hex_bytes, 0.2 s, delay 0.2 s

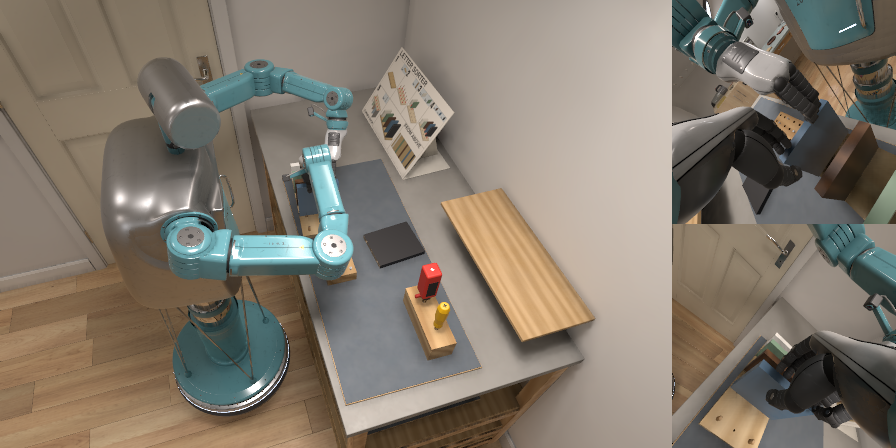R -83 1025 992, 1 100 0, -20 0 98, 29, tips 15 25 124, 21 69 125, 4 69 125. L -14 1025 1044, 1 100 1, 9 -1 100, 30, tips 15 -24 124, 21 -69 125, 4 -70 125. Base. Camera 1219, 0 78 63, 100 0 0

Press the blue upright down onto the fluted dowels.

81A7EC842800800800B1880080080080080080080080080080080882A800800800B03800800800800800800800800800800800800
